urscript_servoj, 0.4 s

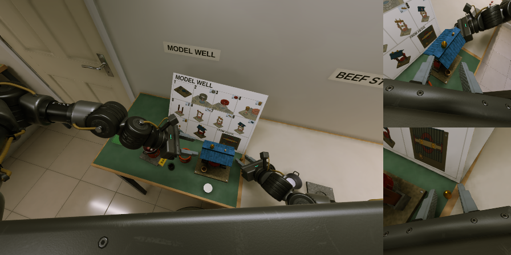R joints 5 54 -73 120 35 -38 -143, 392 -257 19, 75 24 -62, 30 -95 0, 41. L joints 77 32 -106 129 -22 -22 -103, 374 -20 210, 6 -79 -60, -100 -8 0, 50. Torso joints 874. Base. Camera 121 -3 708, 56 -3 -83, -5 -100 0
servoj([0.0960, 0.9427, -1.2779, 2.0887, 0.6129, -0.6549, -2.4990]) # right
rq_move(159) # right
servoj([1.3488, 0.5610, -1.8465, 2.2492, -0.3761, -0.3753, -1.7952]) # left
rq_move(140) # left
set_torso([0.874])
set_base([0.000, 0.000, 0.0000])

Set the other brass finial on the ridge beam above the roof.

rq_move(252) # right
set_base([0.000, 0.000, 0.0001])
